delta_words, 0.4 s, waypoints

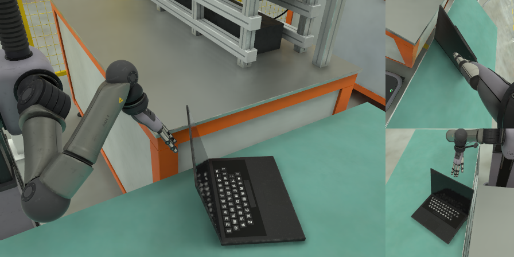R -122 560 690, -35 94 -3, 93 35 12, 23, tips 47 87 63, 22 121 81, 4 125 91, -15 122 82. Camera 784, 1 60 80, 100 -1 0

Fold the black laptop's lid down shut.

R right 7 down 14 tipnear 1 cw 2 tipleft 2 open 1t500500500i500500501m500504495r500500500
